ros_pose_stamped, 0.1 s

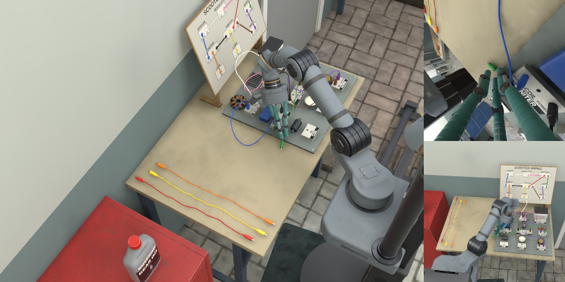R 457 -175 26, -45 42 -79, 85 -7 -52, 18. Base. Camera 3 911 1653, 34 -46 -82, -85 -52 -6
pose: {position: {x: 0.4565, y: -0.1751, z: 0.0262}, orientation: {x: -0.730, y: -0.602, z: 0.044, w: 0.322}}
gripper: {position: 0.0178}
base: {forward: 0.0000, left: 0.0000, turn_left: 0.000}

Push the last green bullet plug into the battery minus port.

pose: {position: {x: 0.4604, y: -0.1905, z: 0.0362}, orientation: {x: -0.730, y: -0.601, z: 0.044, w: 0.322}}
base: {forward: 0.0000, left: -0.0001, turn_left: 0.000}
